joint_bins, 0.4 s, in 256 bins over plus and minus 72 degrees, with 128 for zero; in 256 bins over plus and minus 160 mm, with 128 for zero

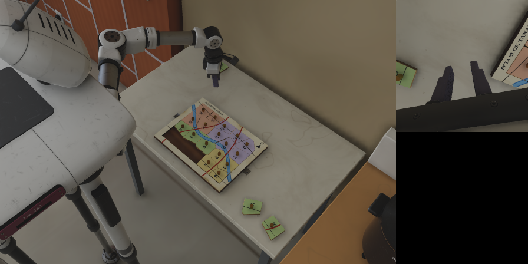R joints -54 94 101 87 82 74 23, 810 97 65, 6 -8 -99, -81 -58 0, 30. Torso joints 632. Base. Camera -13 -636 1223, 41 42 -81, 71 -71 -1

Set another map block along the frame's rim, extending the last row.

144 121 125 78 122 133 159 69 128 128 128 128
